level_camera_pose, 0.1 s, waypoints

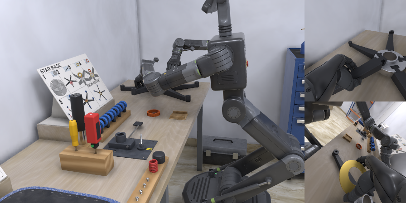R 138 457 1867, -2 100 -6, -36 -7 -93, 96, tips 17 -14 121, 22 112 121, 4 111 123, -13 109 121, -28 102 104. L -63 514 1818, 26 92 30, 72 2 -69, 26, tips 16 -26 124, 20 -69 126, 4 -67 125, -13 -65 121, -28 -64 109. Base. Camera 591, -1 32 95, 100 4 0
R534614717498600494464493407096t500500500i500500500m500500500r500500500l500500500 L484628705526592530572502431026t500500500i500500500m500500500r500500500l500500500 B500500500

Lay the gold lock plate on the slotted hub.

R534614717498600494464494407096t498511502i499491503m500490502r501497500 L484628705526592530572502431012t502468487i500516496m501508497r500504499l500499500
